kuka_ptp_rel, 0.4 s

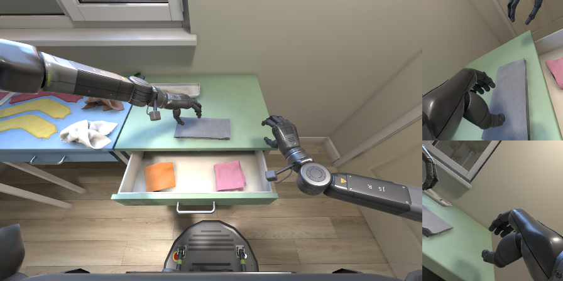R joints 53 70 -84 133 -39 -54 105, 477 -207 855, 71 16 -68, 67 14 73, 42, tips 15 18 124, 21 75 125, 4 76 126, -13 76 121, -27 78 109. L joints 121 27 -147 89 24 19 79, 560 87 836, 9 -20 -98, -41 89 -22, 59, tips 15 -10 124, 21 -84 125, 4 -84 125, -13 -85 122, -27 -87 109. Torso joints 215. Base. Head 0 48. Camera 129 -1 1290, 58 0 -82, 0 -100 0

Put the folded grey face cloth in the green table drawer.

R: PTP_REL {A1 0.49, A2 4.20, A3 0.56, A4 0.87, A5 0.68, A6 1.92, A7 1.49}
R: GRIP(44.2)
R: SET_index({index_x 0.1, index_y 1.7, index_z 0.0})
R: SET_ring({ring_x -0.1, ring_y 1.6, ring_z 0.0})
L: PTP_REL {A1 -2.49, A2 -8.59, A3 0.67, A4 -11.29, A5 -11.87, A6 11.71, A7 9.00}
L: GRIP(64.3)
L: SET_thumb({thumb_x -0.1, thumb_y 3.3, thumb_z 0.0})
L: SET_index({index_x 0.0, index_y -2.0, index_z 0.0})
L: SET_middle({middle_x 0.0, middle_y -2.0, middle_z 0.0})
L: SET_ring({ring_x -0.1, ring_y -2.8, ring_z 0.0})
L: SET_little({little_x -0.1, little_y -0.9, little_z 0.0})
SET_torso({t1 -2.8})
